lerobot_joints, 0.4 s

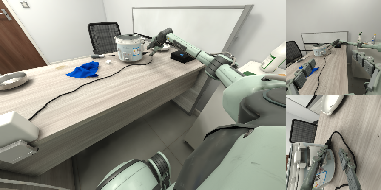R joints 65 60 -48 68 -123 53 98, 777 -561 75, 77 -17 -61, -62 -4 -78, 40. L joints 46 39 -2 111 -68 74 -15, 516 124 316, 23 -97 -7, -96 -23 16, 116. Torso joints 213. Camera 137 -48 330, 61 -42 -67, -57 -82 0
{"right_j1.pos": 64.6, "right_j2.pos": 59.8, "right_j3.pos": -47.7, "right_j4.pos": 68.5, "right_j5.pos": -123.4, "right_j6.pos": 52.5, "right_j7.pos": 97.5, "right_grip.pos": 35, "left_j1.pos": 46.4, "left_j2.pos": 38.5, "left_j3.pos": -1.6, "left_j4.pos": 110.8, "left_j5.pos": -67.7, "left_j6.pos": 73.9, "left_j7.pos": -14.6, "left_grip.pos": 100, "t1.pos": 213.2}

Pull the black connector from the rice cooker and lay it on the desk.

{"right_j1.pos": 65.5, "right_j2.pos": 54.9, "right_j3.pos": -44.7, "right_j4.pos": 56.5, "right_j5.pos": -119.0, "right_j6.pos": 46.2, "right_j7.pos": 96.0, "right_grip.pos": 35, "left_j1.pos": 46.4, "left_j2.pos": 38.5, "left_j3.pos": -1.6, "left_j4.pos": 110.8, "left_j5.pos": -67.6, "left_j6.pos": 73.9, "left_j7.pos": -14.7, "left_grip.pos": 100, "t1.pos": 213.2}
